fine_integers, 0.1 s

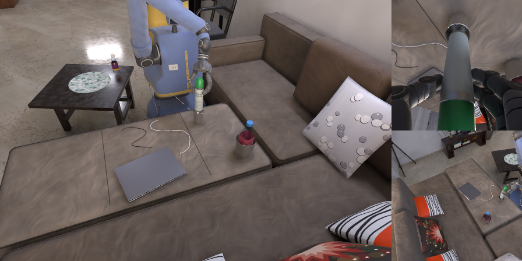R 576 -12 237, 50 -29 -81, 52 85 1, 41, tips 0 -33 176, 15 32 178, -15 29 178. Camera 1680 -455 1018, -68 26 -68, 35 94 1
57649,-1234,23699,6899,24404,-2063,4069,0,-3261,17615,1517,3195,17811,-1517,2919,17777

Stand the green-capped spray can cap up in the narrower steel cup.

57695,-1521,21166,6926,24547,-2022,2610,0,-1162,16992,1517,1375,17351,-1517,1317,17348
